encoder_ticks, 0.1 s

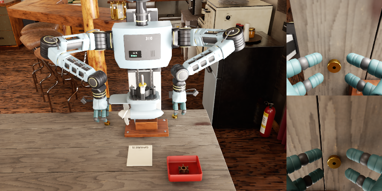R joints 103 54 -120 119 -92 70 64, 406 -202 23, 0 0 -100, -100 1 0, 34, tips 18 -25 110, 19 25 110, -19 25 110, -19 -25 110. L joints 105 51 -122 128 -95 68 74, 362 172 22, 0 0 -100, 100 0 0, 34, tips 19 25 110, 19 -25 110, -19 -25 110, -19 25 109. Torso joints 655. Base. Camera 1439 32 714, -88 -3 -48, -1 100 -4
3224,2658,684,3397,999,2841,2773,34,18,-25,110,19,25,110,-19,25,110,-19,-25,110,3246,2631,657,3499,969,2826,2893,34,19,25,110,19,-25,110,-19,-25,110,-19,25,109,655,0,0,2048

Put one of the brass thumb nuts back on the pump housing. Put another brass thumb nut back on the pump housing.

3195,2647,672,3383,970,2815,2781,34,19,-24,110,19,24,110,-19,25,110,-19,-25,110,3215,2619,643,3484,934,2802,2903,34,19,24,110,19,-24,110,-19,-25,109,-19,26,110,655,0,0,2048
